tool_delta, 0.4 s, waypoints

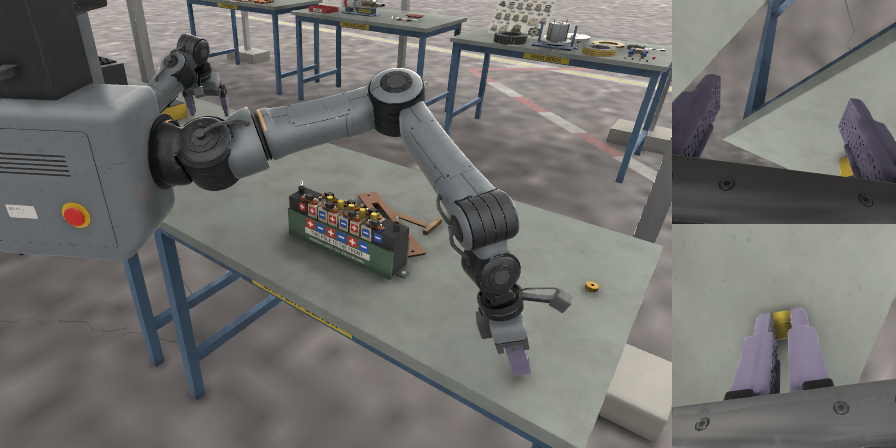R 316 628 582, 38 92 -7, -18 -1 -98, 13. L -383 476 1447, 2 93 36, -100 0 5, 94. Base. Camera 660, 0 52 85, 100 -1 0

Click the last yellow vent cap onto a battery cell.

R505500498512464450487 L500500500 B500500500
